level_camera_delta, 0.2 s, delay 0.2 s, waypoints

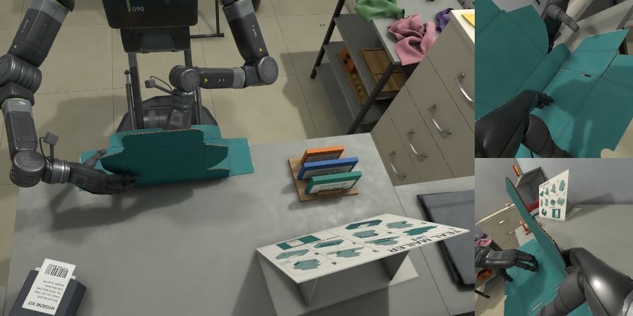R -251 914 506, 48 54 70, 79 8 -60, 96, tips 15 -12 123, 21 110 122, 4 107 125, -13 107 122, -28 104 102. L -109 988 623, 4 100 -8, 21 7 98, 96, tips 15 11 122, 21 -106 124, 4 -108 125, -13 -107 122, -28 -104 102. Base. Camera 1800, 8 86 51, 100 -9 0

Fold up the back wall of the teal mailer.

R490516520473475502500t500500500i500494502m500499500r500499500l500500500 L501508502502500500491t501497501i500500500m501509502 B500501500
